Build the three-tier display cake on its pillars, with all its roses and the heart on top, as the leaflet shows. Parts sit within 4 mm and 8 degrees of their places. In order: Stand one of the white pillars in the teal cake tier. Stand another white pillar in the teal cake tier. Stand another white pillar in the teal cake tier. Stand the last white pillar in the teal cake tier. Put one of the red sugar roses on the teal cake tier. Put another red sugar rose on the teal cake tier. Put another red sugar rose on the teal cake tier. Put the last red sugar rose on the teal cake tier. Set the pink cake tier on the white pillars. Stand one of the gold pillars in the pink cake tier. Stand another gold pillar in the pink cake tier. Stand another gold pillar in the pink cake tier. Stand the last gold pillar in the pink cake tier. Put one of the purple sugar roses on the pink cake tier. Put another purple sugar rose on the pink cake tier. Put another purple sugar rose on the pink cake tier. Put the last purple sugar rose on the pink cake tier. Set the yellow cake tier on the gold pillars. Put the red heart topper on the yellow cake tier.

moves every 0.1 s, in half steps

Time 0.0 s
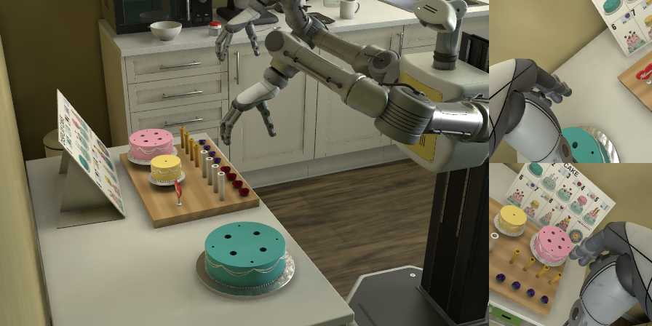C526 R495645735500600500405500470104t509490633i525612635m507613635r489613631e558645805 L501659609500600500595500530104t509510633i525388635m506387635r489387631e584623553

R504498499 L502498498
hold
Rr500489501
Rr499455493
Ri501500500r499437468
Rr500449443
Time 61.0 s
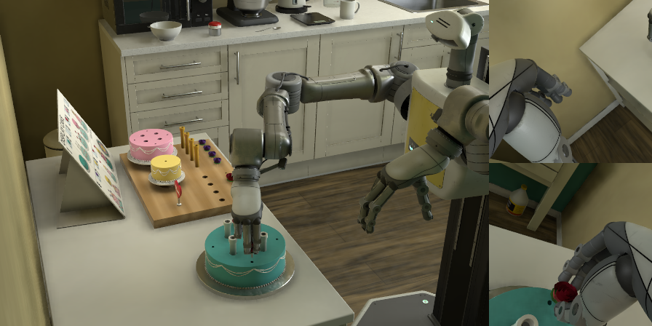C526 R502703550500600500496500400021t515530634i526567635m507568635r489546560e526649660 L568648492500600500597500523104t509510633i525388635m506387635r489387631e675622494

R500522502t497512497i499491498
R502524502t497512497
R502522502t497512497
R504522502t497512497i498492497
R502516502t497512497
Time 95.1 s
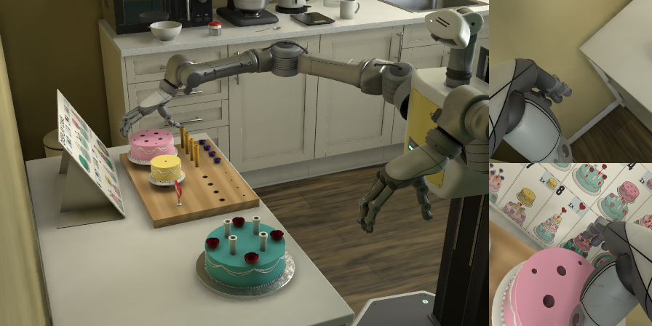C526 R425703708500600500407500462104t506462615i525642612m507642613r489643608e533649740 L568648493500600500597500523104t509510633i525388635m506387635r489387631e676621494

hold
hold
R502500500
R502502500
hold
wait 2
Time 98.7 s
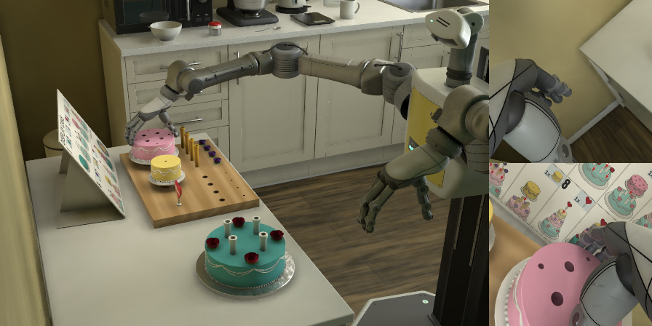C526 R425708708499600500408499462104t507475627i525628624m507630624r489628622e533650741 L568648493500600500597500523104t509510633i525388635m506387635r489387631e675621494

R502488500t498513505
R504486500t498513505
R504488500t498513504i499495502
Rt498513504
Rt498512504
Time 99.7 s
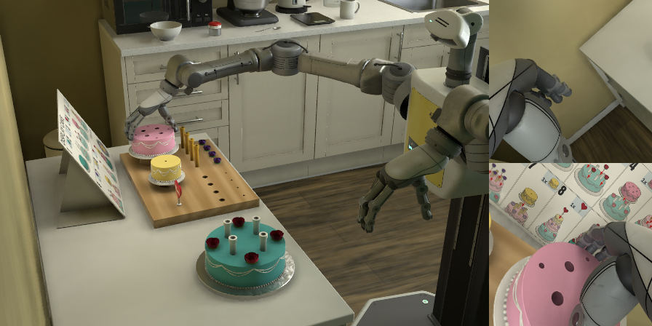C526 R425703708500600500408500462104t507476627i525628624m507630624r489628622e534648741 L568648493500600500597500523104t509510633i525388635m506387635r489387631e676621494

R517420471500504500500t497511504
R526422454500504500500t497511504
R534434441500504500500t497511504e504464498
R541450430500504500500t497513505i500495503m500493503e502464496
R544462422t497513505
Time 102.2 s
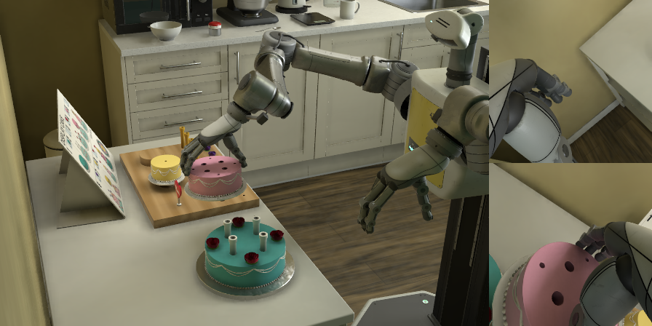C526 R481682602500600500403500477104t507477627i525628625m507630625r489628622e523631697 L568648492500600500597500523104t509510633i525388635m506387635r489387631e675622494

R548500418t496513505e500500420
R546498418498502500500t496514505r500498501e504498416
R546500420t496514505i499496502e508498416
R546502420500502502500t496514505
R543506426500502502500t496514505
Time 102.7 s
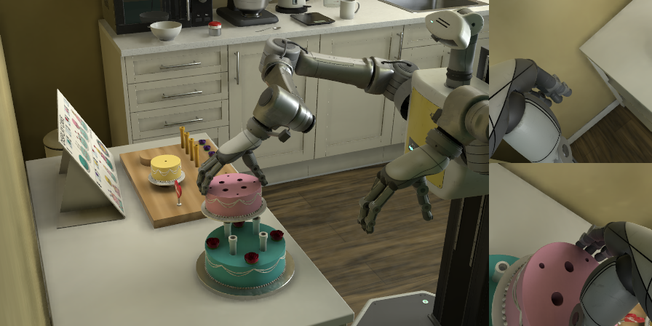C526 R493683579500600500402500478104t507476627i525628625m507630625r489627622e525630675 L568648492500600500597500523104t509510633i525388635m506387635r489387631e675622494

R538508435t497514505
R528510454498502500500t497514505
R516510475t496514504
R507504493500502500500t496514504
Rt496513504
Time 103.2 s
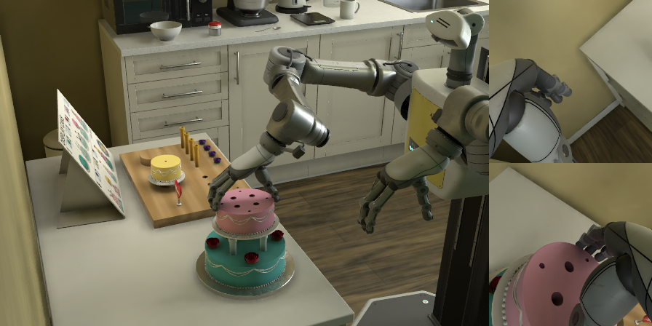C526 R500686567500600500402500480104t507477627i525628625m507630625r489627622e527633664 L568648492500600500597500523104t509510633i525388635m506387635r489387631e675622494

R504496502t496513504
Rt496513504
R502498502500500502500t496513504
R502500502506500505500t496513504m501493501
R502504502510500505500t496513504
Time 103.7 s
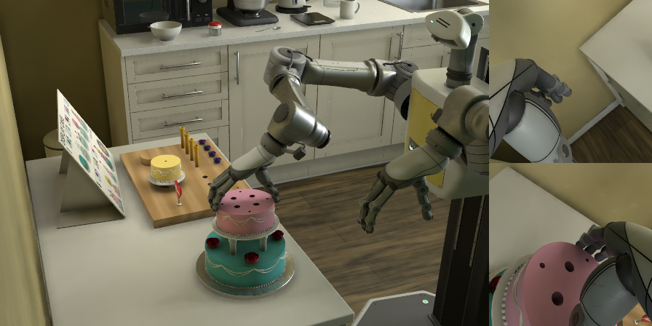C526 R500686567499600501402499481104t507477627i525628625m507630625r489627622e527633662 L568648492500600500597500523104t509510633i525388635m506387635r489387631e675622494

R502504502508500505500t496513505r500497501
R502504502506500503500t496512504i500495502m500493502
R502506504t496513505i500496502r500498501
R502508504t496514505
R502508504t496514505
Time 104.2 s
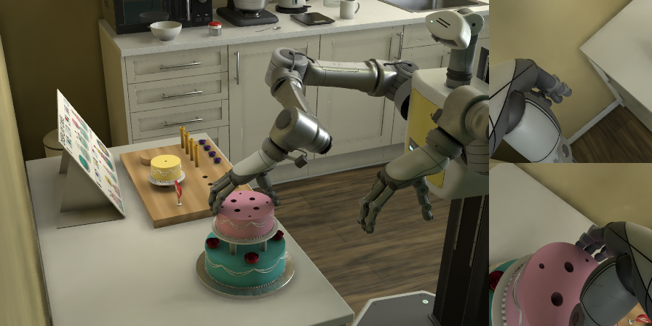C526 R499689568497600507402498480104t507476627i525628625m507630625r489627622e528633660 L568648492500600500597500523104t509510633i525388635m506387635r489387631e675622494

R502506502t496514504e503500494
R502502502t496514504
Rt496513504r500497501
R502498502t496513504
Rt496513505
R502500502t497510503i500497501m500495501r500498501
R504500502t499504501i500499500m500498500r500499500
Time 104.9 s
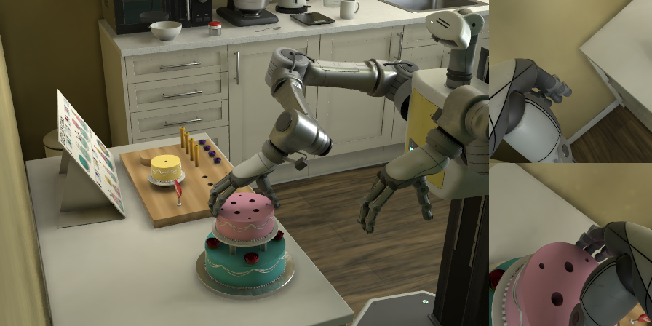C526 R500690568497600507402498480104t507476627i525628625m507630625r489627622e528633660 L568648493500600500597500523104t509510633i525388635m506387635r489387631e675622494

R506500503t500501500i500501500m500501500r500501500
Rt500499500i500501500m500501500r500501499
R504498504t500499500i500501499m500501499r500501499
Rt500498500r500501499
Rt500497498i500503497m500503497r500503498
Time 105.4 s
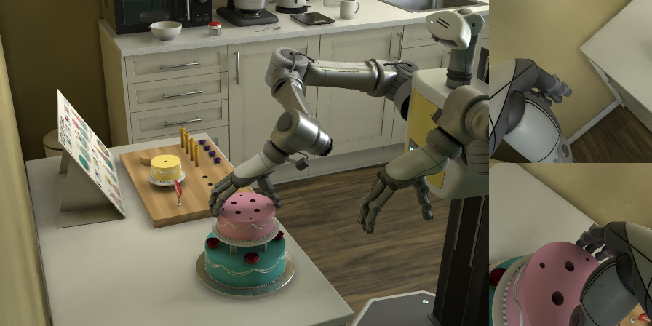C526 R500691568497600507402498480104t507475627i525630623m507632624r489629621e528633660 L568648492500600500597500523104t509510633i525388635m506387635r489387631e675622494

Rt500494492i500506494m500506493r500507494
Rt499490489i500509491m499509490r500508493
Rt499488491i500507494m499506494r500508492
R502496502t499486490
R502486502t499492493
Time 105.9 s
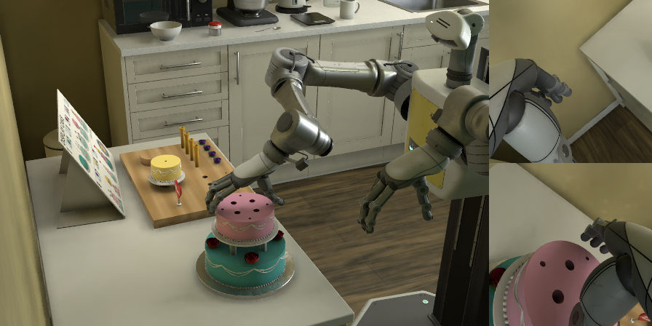C526 R500691568497600507402498480104t506465619i525640615m506641615r489640611e528633660 L568648492500600500597500523104t509510633i525388635m506387635r489387631e675622494

R502476502t500496497
R502466502m500499500
R502460502
R502466502t500500499
R502478504
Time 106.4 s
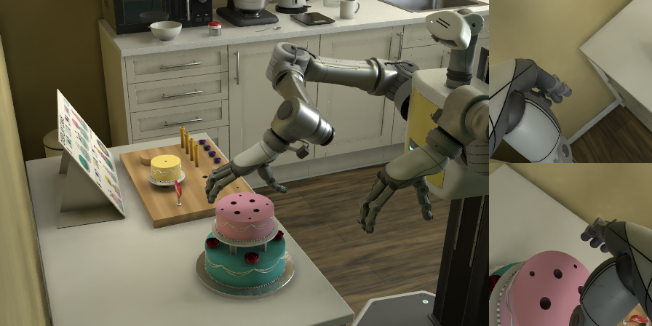C526 R500683568497600506402498480104t506461616i525640614m506640615r489640610e529629660 L568648492500600500597500523104t509510633i525388635m506387635r489387631e675622494

hold
R502496502
hold
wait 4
R502496504
hold
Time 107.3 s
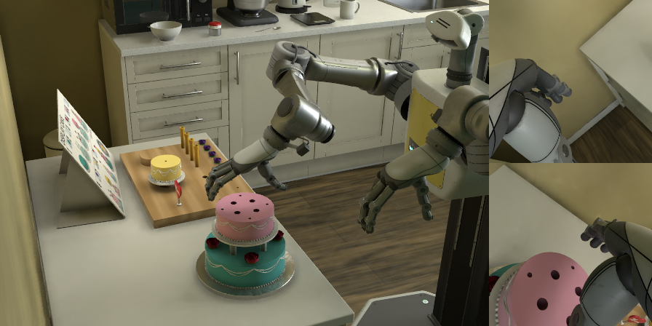C526 R500682568497600507402498480104t506462616i525640614m506640615r489640610e529628661 L568648492500600500597500523104t509510633i525388635m506387635r489387631e675622494

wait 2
Rt500500501i499499501
Rt500505505i500493508m500496504r500491506
Rt501514511i500480516m500488512r498452512
Rt502523514i501481515m500484515r499415488
Rt502521512i501483511m500483514r501421459
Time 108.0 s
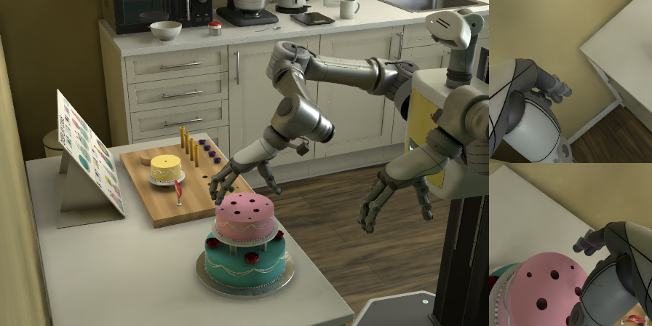C526 R500681568497600507402498480104t508480629i526622631m506627628r487567612e529628661 L568648492500600500597500523104t509510633i525388635m506387635r489387631e675622494

Rt502514507i500488506m500483510r502457453
Ri500493503m500489505r502489473
hold
Ri500499500r500500496
R499492508t501505501i500496501m500496500r500500498
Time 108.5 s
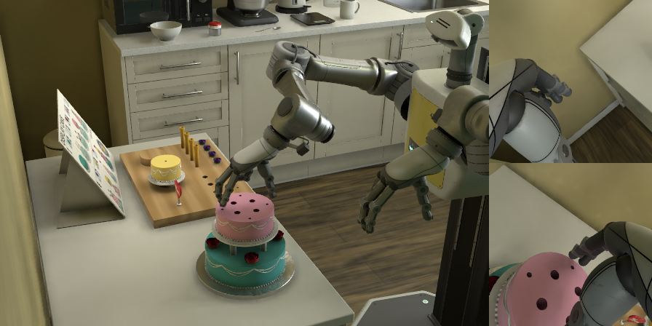C526 R500681568497600507402498480104t509490633i526612635m506613635r489544573e529628661 L568648492500600500597500523104t509510633i525388635m506387635r489387631e675622494

R496484520t501509501i500493501m500492500
R490482543498500500500t502511500i500491500m500490500
R481490573t502510500i500490500m500490500e483490569
R471500594498500500500t502510500i500490500m501490500
R470506600t502510500i500490500m501489500
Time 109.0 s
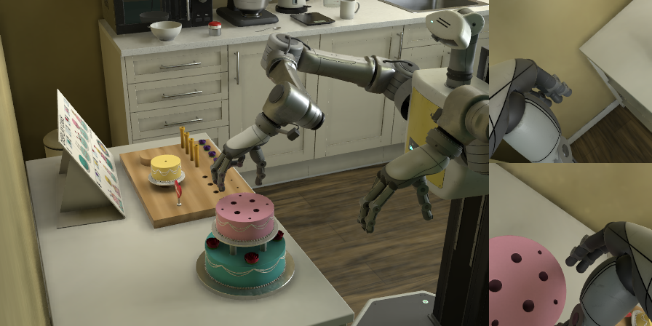C526 R496679582496600505402497480077t511505634i526598636m507599635r489544572e526626675 L568648493500600500597500523104t509510633i525388635m506387635r489387631e675622494

R470510602t502511500i500489500m500489500
R470512602t502510500i500489500m500489500
R470512602500500498500t502510500i500490500m500490500e499506596
R470512602498500498500t501509500i500490500m500490500
R470514604t501509500i500490500m500489500
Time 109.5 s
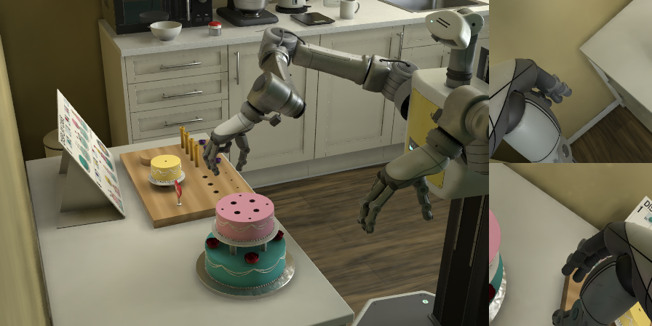C526 R487683609497600504402498480044t514521634i526581636m507582635r489544572e524629702 L568648492499600500597500523104t509510633i525388635m506387635r489387631e675622494

R468516603t501507500i500494500m500495500
R468514601t500502500i500496500m500495500e518510588
R470512602498498500500t500502500i500498500e524508587
R470514602t500502499i500496499m500497499r500500499e528510585
R470516604498500498500t500499500i500499500m500499500r500499500
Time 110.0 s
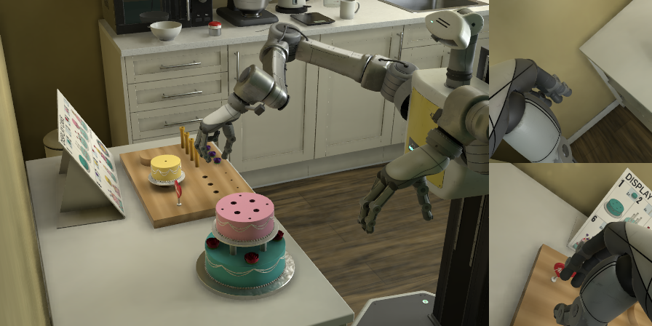C526 R478688639497600503402498479028t515528633i526572635m507573635r489544571e530632728 L568648493500600500597500523104t509510633i525388635m506387635r489387631e675622494

R470512604t500501500i500499500m500499500
R470514602t500506499i499497499m500497499r500500499
R470514602498500500500t500500501i500501500m500501500r500501500
R470514602t500499500e538504560
R470514602t500498501m500502501r500500501e539500554
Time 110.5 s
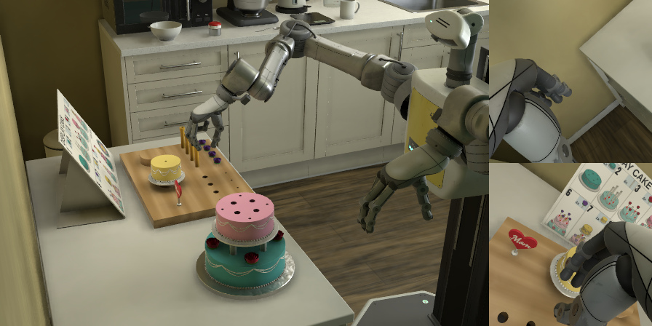C526 R470691664498600501402499479028t515529634i526573635m507573635r489544571e540635747 L568648493500600500597500523104t509510633i525388635m506387635r489387631e675622494

R470514602e537506550
R470514602498500500500e536504544
R468514601
R470516602
R470518600500500500500
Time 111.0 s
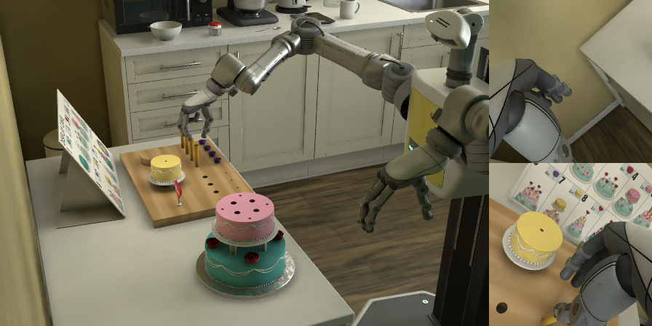C526 R460696694499600500402499479029t515529634i526573635m507573636r489544572e550636760 L568648493500600500597500523104t509510633i525388635m506387635r489387631e675622494

R473520592
R476520580498500500500
R482518559
R490518539
R496512520
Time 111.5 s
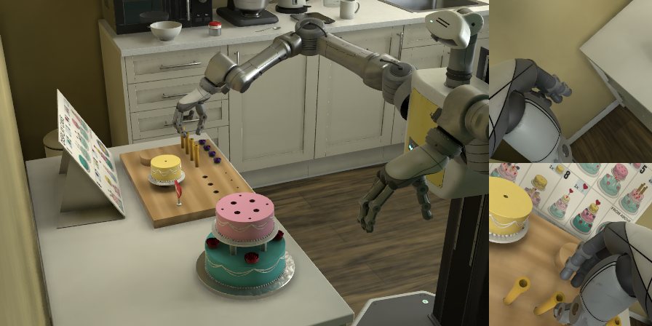C526 R455702711499600499402499479029t515529634i526573635m507573636r489544572e555638764 L568648493500600500597500523104t509510633i525388635m506387635r489387631e675622494

hold
hold
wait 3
R502500498
hold
hold
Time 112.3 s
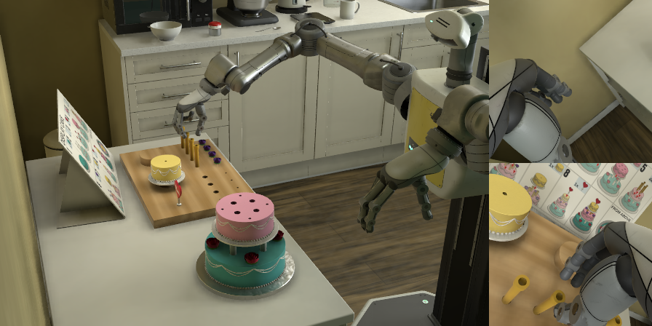C526 R455702711499600500402499479029t515529634i526573635m507573636r489544572e555639764 L568648493500600500597500523104t509510633i525388635m506387635r489387631e675622494

R502498500
hold
R502500500t500503500i500498500m500498500
R502510500500500498500t501506500i500495500m500495500
R502522502i500495500m500494500
R502524502t501505500i500495500m500494500e494502495
R502520502t501504500i500494500m500494500e494502495
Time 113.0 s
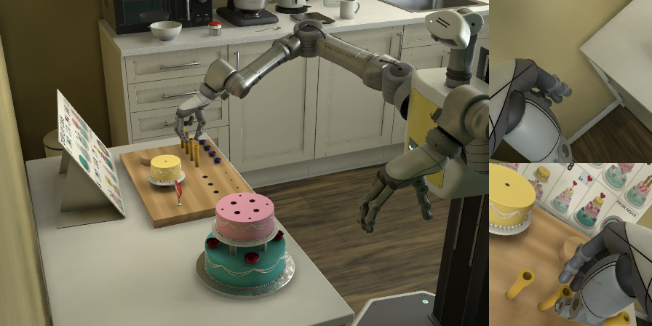C526 R455707711500600500402500479017t516535634i526568636m507567636r489544572e554639764 L568648493500600500597500523104t509510633i525388635m506387635r489387631e675622494

R502508500t501504500i500494500m500494500
Rt501504500i500494500m500494500
R502498500t500500499i500499500m500497500
Rt501506498i499497499m500498498r500500499
Rt501512496i499495498m500496497r500500497
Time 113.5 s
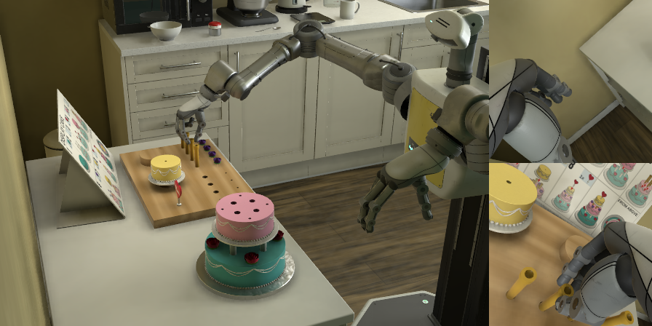C526 R455708711500600500402500479010t516536634i526563636m507562636r489543571e554640764 L568648493500600500597500523104t509510633i525388635m506387635r489387631e675622494

Rt502516495i498493497m499494497
Rt501514495r500500497
R502496500t501514496i498493497r500500497
R502484500t501513496i499492497r500500497
R502468500t501513496r500500497
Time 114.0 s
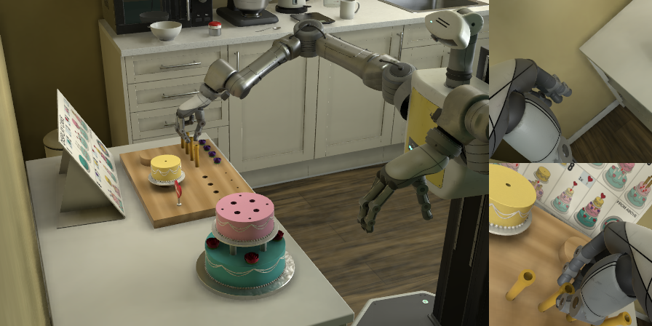C526 R455707711500600500402500479007t517539634i526563635m506561635r489544566e554639764 L568648493500600500597500523104t509510633i525388635m506387635r489387631e675622494

R502460502t501513496r500501497
R504454500500498500500t500513496r500501497
R504436496t500513496r500501497
R505420490500496500500t500513496
R510408475500494500500t500513496r500501498
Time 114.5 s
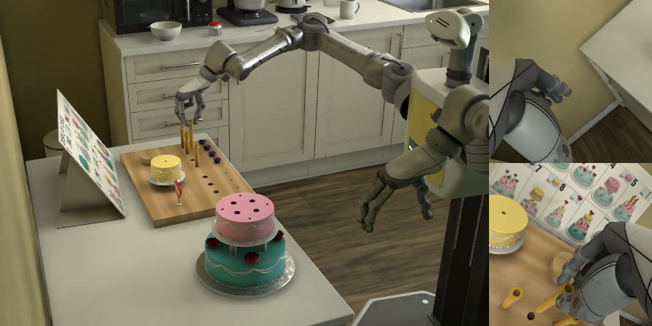C526 R455692710500600500403500477007t517539634i526563635m506561635r489545562e556634764 L568648493500600500597500523104t509510633i525388635m506387635r489387631e675622494

R516404461500492500500t500513496
R523412444500492498500t500513496r500502499e488466479
R527424430500492498500t500513496e486468477
R530440418500492500500t500513496e479476472
R533452411500492500500t500513496e477482470
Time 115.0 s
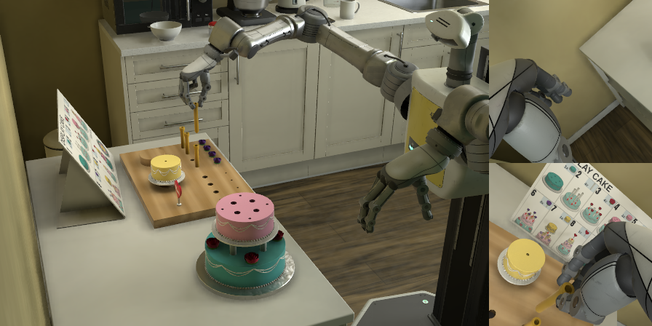C526 R462669691500600500405500469007t517539634i526563635m506561635r489547560e554626759 L568648493500600500597500523104t509510633i525388635m506387635r489387631e675622494

R537464405500494500500t500513496e473482465
R537474403500494500500t500513496
R538480401500492500500t500513496
R538486401500492500500t500513496
R538488401498494500500t500513496
